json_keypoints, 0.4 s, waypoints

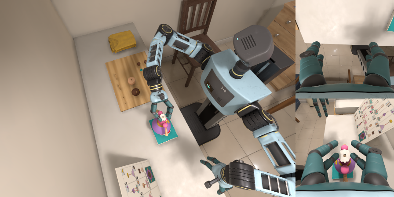R 478 43 271, 7 82 -57, 100 -8 1, 29, tips 19 -23 131, 19 22 131, -19 22 131, -19 -23 131. L 377 362 211, 0 0 -100, 0 -100 0, 112, tips 19 66 131, 19 -66 131, -19 -66 131, -19 66 131. Base. Camera 635 244 945, -16 -43 -89, -92 39 -2
{"right": {"points": [470.0, -54.7, 340.0, 453.9, 45.2, 271.0, 502.8, 41.2, 271.3], "thumb": [18.6, -22.7, 130.9], "index": [18.6, 22.5, 131.4], "middle": [-18.6, 22.4, 131.2], "ring": [-18.6, -22.9, 131.2]}, "left": {"points": [377.1, 362.1, 330.6, 377.0, 296.2, 210.6, 377.0, 427.9, 210.6], "thumb": [18.6, 66.1, 131.0], "index": [18.6, -66.1, 131.0], "middle": [-18.6, -66.1, 131.0], "ring": [-18.6, 66.1, 131.0]}, "base": [0.0, 0.0, 0.000]}

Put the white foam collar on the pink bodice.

{"right": {"points": [470.4, -55.3, 318.2, 454.2, 44.7, 249.3, 503.3, 40.7, 249.5], "thumb": [18.6, -22.9, 130.9], "index": [18.6, 22.2, 131.5], "middle": [-18.6, 18.7, 130.6], "ring": [-18.6, -19.2, 130.5]}, "left": {"points": [377.2, 361.6, 330.7, 376.9, 295.9, 210.7, 376.9, 427.6, 210.8]}, "base": [-0.1, -0.1, 0.000]}
